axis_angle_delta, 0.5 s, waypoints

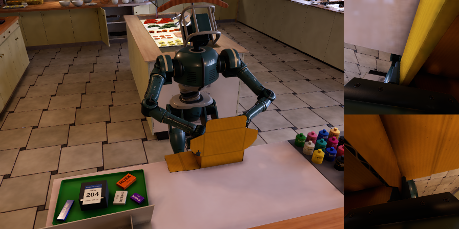R 392 -125 786, -45 1 -89, -3 -100 0, 2. L 393 115 787, -33 0 -94, 0 -100 0, 10. Base. Camera 1646 -544 1790, -84 20 -50, 24 97 -2

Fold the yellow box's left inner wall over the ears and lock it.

right position: -0.3 -0.2 -0.9; rotation: -0.49 0.87 0.07 1.8; gripper: 0.0
left position: 0.0 0.0 -2.2; rotation: -0.49 0.87 0.00 1.0; gripper: 0.9
